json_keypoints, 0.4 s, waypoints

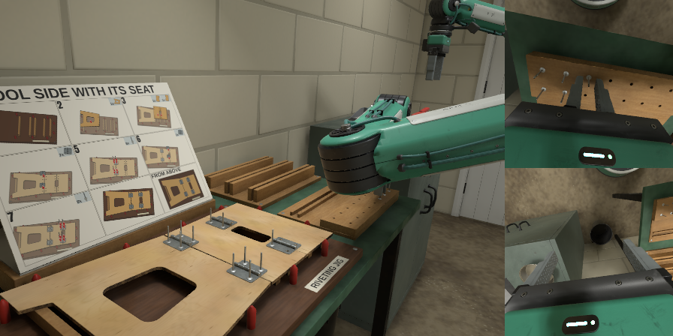R 458 -345 319, 0 0 -100, 0 100 0, 110. L 471 40 34, 0 0 -100, 1 100 0, 20. Base. Camera 218 972 338, 56 -78 -27, -81 -59 4
{"right": {"points": [458.5, -345.0, 439.4, 458.2, -409.8, 319.3, 458.2, -279.8, 319.5]}, "left": {"points": [470.2, 39.6, 154.5, 470.7, 59.6, 34.5, 470.5, 19.4, 34.5]}, "base": [0.0, 0.0, 0.000]}

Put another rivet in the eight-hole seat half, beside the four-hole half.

{"right": {"points": [458.5, -344.9, 439.4, 458.3, -409.8, 319.4, 458.2, -279.8, 319.4]}, "left": {"points": [470.6, 39.4, 153.7, 471.0, 49.5, 33.7, 470.8, 29.4, 33.7]}}
